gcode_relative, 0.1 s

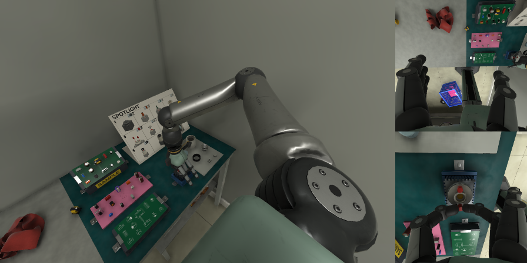R 470 -279 74, -5 0 -100, -98 -19 5, 5, tips 0 -13 128, 23 90 139, 0 9 131, -23 90 139. L 564 176 503, 0 0 -100, 0 -100 0, 126, tips 0 76 145, 23 -74 147, 0 -74 147, -23 -74 147. Base. Head -44 41. Camera 116 -60 678, 54 -53 -65, -69 -72 0

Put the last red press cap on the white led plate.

T1 G91 G1 X0.0 Y0.0 Z0.0 A0.0 B0.0 C0.0 S0.0
T1 M100 (thumb) 0.0 -1.4 0.5
T1 M100 (middle) 0.0 1.1 -0.4
